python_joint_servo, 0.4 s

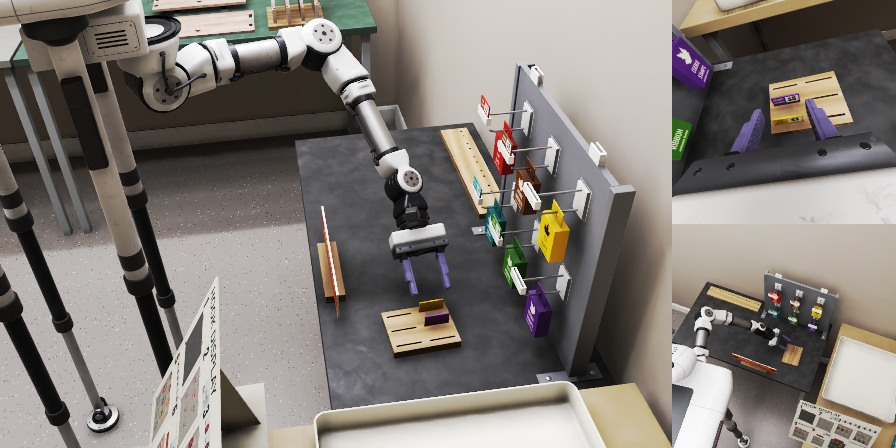R joints -19 90 127 94 -5 14 108, 690 -360 796, -3 -83 -56, -100 4 -1, 58. Torso joints 682. Base. Camera 289 -1301 1769, 17 76 -62, 97 -26 -5
arm.servo_j([-0.334, 1.574, 2.224, 1.634, -0.093, 0.239, 1.891])
arm.gripper.move(0.058)
torso.move(0.682)
base.move(0.000, 0.000, 0.000)

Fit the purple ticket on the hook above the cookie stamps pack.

arm.servo_j([-0.264, 1.545, 2.239, 1.553, -0.081, 0.278, 1.878])
